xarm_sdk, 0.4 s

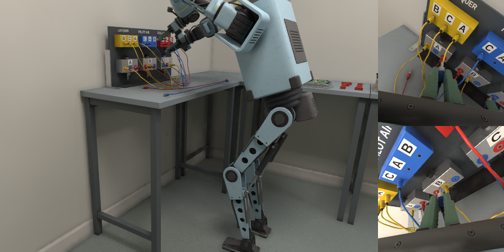R 605 -54 1052, 82 29 -50, -5 -82 -56, 11. L 555 102 1119, 74 28 -61, 44 -89 12, 11. Base. Camera -444 1465 1107, 49 -83 -28, -86 -52 3
right.set_servo_cartesian([605.4, -54.0, 1052.4, -131.5, -41.2, -40.4])
right.set_gripper_position(87)
left.set_servo_cartesian([555.1, 102.2, 1118.6, 169.3, -51.4, 34.7])
left.set_gripper_position(87)
base.move(0.0, 0.0, 0.0)

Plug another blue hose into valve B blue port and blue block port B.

right.set_servo_cartesian([637.6, -53.2, 968.7, -130.2, -41.1, -38.2])
right.set_gripper_position(0)
left.set_servo_cartesian([591.3, 26.6, 1114.9, 166.7, -51.8, 24.8])
left.set_gripper_position(2)
base.move(-0.1, 0.0, 0.0)
